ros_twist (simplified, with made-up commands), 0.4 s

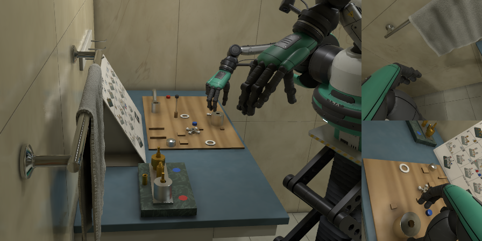R 208 -497 91, 0 0 -100, 91 42 0, 64, tips 15 8 124, 24 87 126, 6 87 126, -10 40 66, -22 39 60. L 560 206 402, 0 0 -100, -100 0 0, 96, tips 15 12 123, 21 -106 124, 4 -106 125, -13 -107 122, -28 -104 102. Base. Camera 1053 780 669, -43 -81 -39, -89 45 5

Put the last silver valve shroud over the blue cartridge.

right_twist: {linear: {x: -0.004, y: -0.003, z: -0.048}, angular: {x: 0.00, y: 0.00, z: 0.00}}
right_gripper: {position: 0.064}
right_thumb: {thumb_x: 0.000, thumb_y: 0.000, thumb_z: 0.000}
right_index: {index_x: 0.000, index_y: 0.000, index_z: 0.000}
right_middle: {middle_x: 0.000, middle_y: 0.000, middle_z: 0.000}
right_ring: {ring_x: 0.000, ring_y: 0.000, ring_z: 0.000}
right_little: {little_x: 0.000, little_y: 0.000, little_z: 0.000}
left_twist: {linear: {x: 0.000, y: 0.000, z: 0.000}, angular: {x: 0.00, y: 0.00, z: 0.00}}
left_gripper: {position: 0.096}
left_thumb: {thumb_x: 0.000, thumb_y: 0.000, thumb_z: 0.000}
left_index: {index_x: 0.000, index_y: 0.000, index_z: 0.000}
left_middle: {middle_x: 0.000, middle_y: 0.000, middle_z: 0.000}
left_ring: {ring_x: 0.000, ring_y: 0.000, ring_z: 0.000}
left_little: {little_x: 0.000, little_y: 0.000, little_z: 0.000}
cmd_vel: {linear: {x: 0.000, y: 0.000}, angular: {z: 0.000}}
